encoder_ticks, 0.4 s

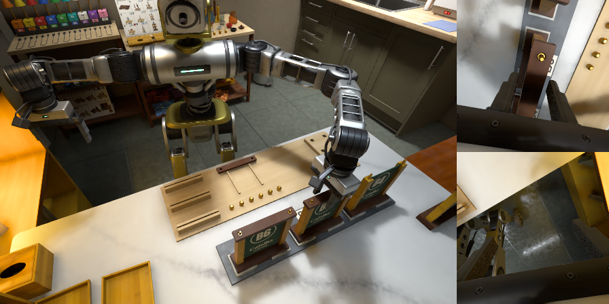R joints 109 103 -86 131 -78 110 -150, 249 -400 1032, 0 0 -100, 0 -100 0, 110. L joints 88 48 -84 76 -93 94 -47, 526 315 956, 0 0 -100, -97 -26 0, 42. Torso joints 400. Base. Camera 854 4 1512, -70 10 -71, 16 99 -1
3283,3218,1074,3533,1160,3296,337,110,3045,2598,1093,2917,993,3116,1514,42,400,0,0,2048

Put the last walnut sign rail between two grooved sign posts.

3283,3219,1073,3534,1159,3295,337,110,3072,2599,1079,2919,1009,3127,1516,42,400,0,0,2048
